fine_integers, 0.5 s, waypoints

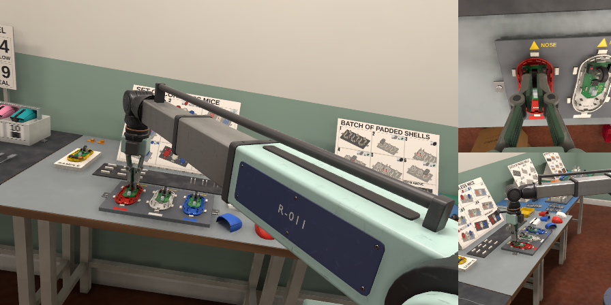R 536 -640 853, 0 0 -100, -100 -1 0, 6. Camera 290 207 1275, -2 -94 -33, -99 -3 16
53624,-64003,85347,-22274,22109,46,596

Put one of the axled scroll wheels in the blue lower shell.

53615,-64008,84835,-22274,22109,30,1612
